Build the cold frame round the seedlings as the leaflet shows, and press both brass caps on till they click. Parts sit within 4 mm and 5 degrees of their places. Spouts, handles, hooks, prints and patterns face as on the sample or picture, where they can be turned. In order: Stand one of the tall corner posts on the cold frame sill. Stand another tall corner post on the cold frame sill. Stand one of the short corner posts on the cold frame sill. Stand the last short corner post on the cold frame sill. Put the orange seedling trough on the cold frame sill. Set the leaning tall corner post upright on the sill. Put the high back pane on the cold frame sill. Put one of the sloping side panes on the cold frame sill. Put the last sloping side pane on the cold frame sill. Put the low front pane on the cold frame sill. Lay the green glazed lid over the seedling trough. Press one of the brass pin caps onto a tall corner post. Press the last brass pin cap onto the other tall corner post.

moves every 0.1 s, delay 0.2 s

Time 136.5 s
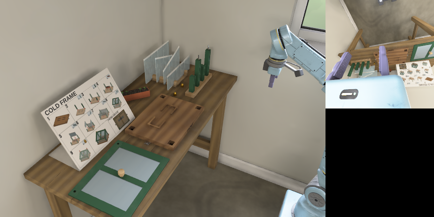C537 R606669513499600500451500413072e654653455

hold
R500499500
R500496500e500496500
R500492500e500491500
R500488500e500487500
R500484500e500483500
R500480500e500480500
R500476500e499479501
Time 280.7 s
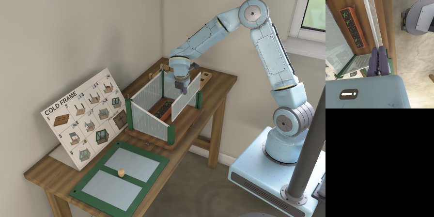C537 R521697540512597522587500450003e580597520

hold
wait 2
R500505500499500501500
R501511500498500501500
R501512501498500501500
R500510501
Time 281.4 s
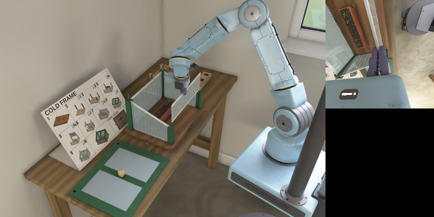C537 R521697540512597522587501450003e580598520

R500509500
R500508499
R500505500
R500502500
R500501500
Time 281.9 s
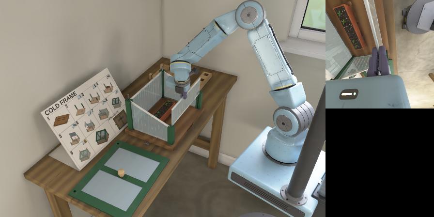C537 R522703540511597520587501450003e578600523

hold
hold
hold
R500505500
R500511500
R500520500e493511510
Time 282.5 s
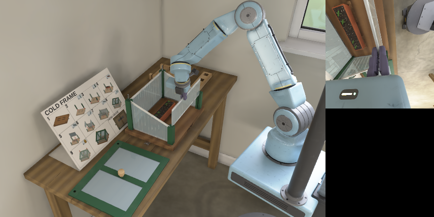C537 R522704540511597520587501450003e577600523

R500526500e489514512
R500530501
R499530500
R499528500
R500523500
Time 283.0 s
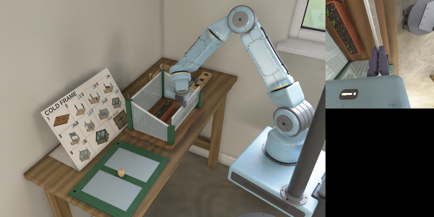C537 R521717540511597520587501450003e573606527

R500516500
R500510500
R500505500
R500504500
hold
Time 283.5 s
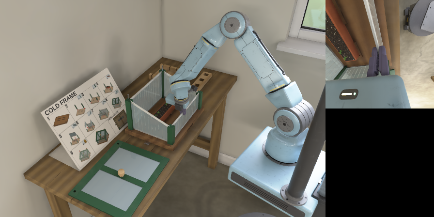C537 R521726540511597520587501450003e567612530

hold
R500501500499500500514
hold
hold
hold
hold
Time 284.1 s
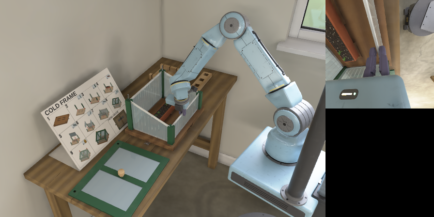C537 R521727540511597520587500450014e567613530

hold
R500498500
R502496499
R503490498
R503483498
R499480490500504501530
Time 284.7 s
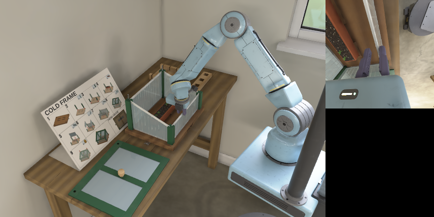C537 R522725540511598519587500450020e568611530

R493482475499513502500
R486489460498520502500
R481495450498526503500
R476499447498528503500
R472500447498528504500
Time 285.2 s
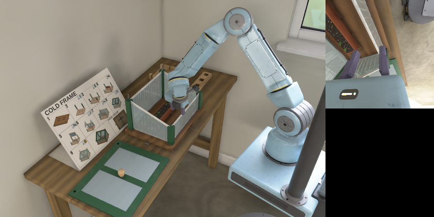C537 R518717527512598515574502433050e568607524

R467501449498528504500e476509482
R464500451498527504500
R460500453498527504500
R457500455498526504500
R454500458499525504500
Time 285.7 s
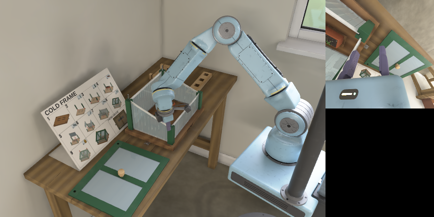C537 R501717500510599506530502405050e556610513

R453500461499524504500
R451500462499523504500
R451500466500521504500
R449501467500521504500
R448504468500520504500e473536471
